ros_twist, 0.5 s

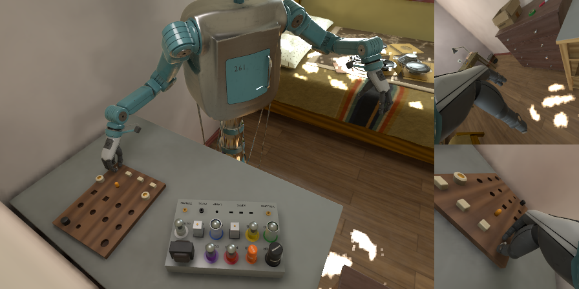R 60 -589 40, 1 -1 -100, 63 -78 1, 7, tips 15 31 125, 15 62 126, 6 44 74. L 397 423 205, 0 0 -100, -100 0 0, 96, tips 15 12 123, 21 -106 124, 4 -106 125. Base. Camera 862 -517 816, -64 32 -70, 47 88 -3

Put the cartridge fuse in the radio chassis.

right_twist: {linear: {x: -0.008, y: -0.007, z: 0.002}, angular: {x: 0.00, y: 0.00, z: 0.00}}
right_gripper: {position: 0.008}
right_thumb: {thumb_x: 0.000, thumb_y: 0.000, thumb_z: 0.000}
right_index: {index_x: 0.000, index_y: 0.000, index_z: 0.000}
right_middle: {middle_x: 0.000, middle_y: 0.000, middle_z: 0.000}
left_twist: {linear: {x: 0.000, y: 0.000, z: 0.000}, angular: {x: 0.00, y: 0.00, z: 0.00}}
left_gripper: {position: 0.096}
left_thumb: {thumb_x: 0.000, thumb_y: 0.000, thumb_z: 0.000}
left_index: {index_x: 0.000, index_y: 0.000, index_z: 0.000}
left_middle: {middle_x: 0.000, middle_y: 0.000, middle_z: 0.000}
cmd_vel: {linear: {x: 0.000, y: 0.000}, angular: {z: 0.000}}
